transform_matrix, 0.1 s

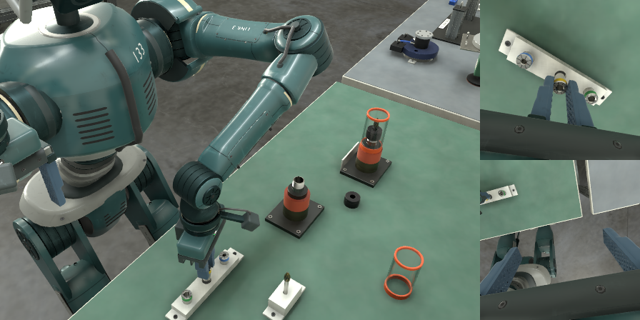R 257 -282 343, 0 0 -100, 0 -100 0, 110. L 338 -38 59, 1 0 -100, 32 -95 0, 18. Base. Camera 707 -419 767, -46 61 -65, 80 60 0
right matrix: 1.000 0.000 -0.001 0.257 0.000 -1.000 0.001 -0.282 -0.001 -0.001 -1.000 0.343; gripper: 0.110
left matrix: 0.946 0.324 0.012 0.338 0.324 -0.946 0.005 -0.038 0.013 0.000 -1.000 0.059; gripper: 0.018
base: 0.000 0.000 0.000

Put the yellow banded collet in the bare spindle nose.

right matrix: 1.000 0.000 0.000 0.257 0.000 -1.000 0.001 -0.282 0.000 -0.001 -1.000 0.343
left matrix: 0.894 0.448 0.008 0.342 0.448 -0.894 0.004 -0.013 0.009 0.000 -1.000 0.089; gripper: 0.008
